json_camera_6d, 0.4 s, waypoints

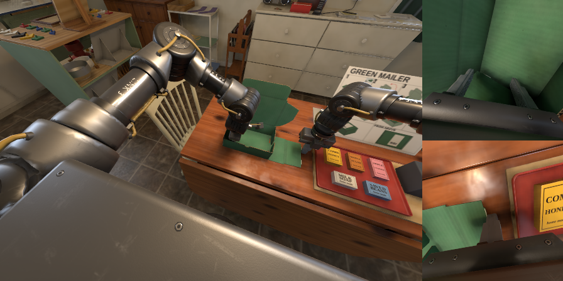R 428 46 644, 5 60 80, 94 25 -25, 0. L 125 -47 688, 15 9 98, -26 96 -5, 78. Base. Head 20 55. Camera 1318, 0 -58 -81
{"right": {"position": [0.428, 0.046, 0.644], "rotation": [0.350, -0.762, 0.545, 0.935, 0.255, -0.245], "gripper": 0.000}, "left": {"position": [0.125, -0.047, 0.688], "rotation": [0.954, 0.248, -0.171, -0.259, 0.965, -0.047], "gripper": 0.078}, "base": [0.000, 0.000, 0.000], "head": [0.351, 0.952]}

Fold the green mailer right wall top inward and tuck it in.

{"right": {"position": [0.414, 0.024, 0.626], "rotation": [0.340, -0.763, 0.550, 0.937, 0.323, -0.132], "gripper": 0.000}, "left": {"position": [0.124, -0.040, 0.699], "rotation": [0.954, 0.244, -0.176, -0.254, 0.967, -0.038], "gripper": 0.081}, "base": [0.000, 0.000, 0.000], "head": [0.351, 0.952]}
